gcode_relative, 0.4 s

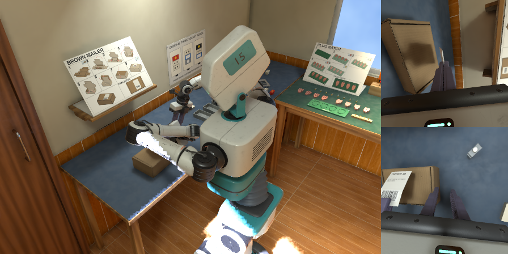R 521 -148 136, 17 21 -96, -16 -96 -24, 32. L 501 -1 174, 86 -1 -50, 50 -1 86, 0. Base. Camera -442 914 1167, 51 -63 -58, -79 -61 -4

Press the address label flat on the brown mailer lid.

T1 G91 G1 X3.6 Y11.0 Z-1.2 A-1.1 B0.2 C1.0 S32.5
T2 G91 G1 X-3.2 Y-2.5 Z-35.1 A0.0 B0.0 C0.5 S1.0
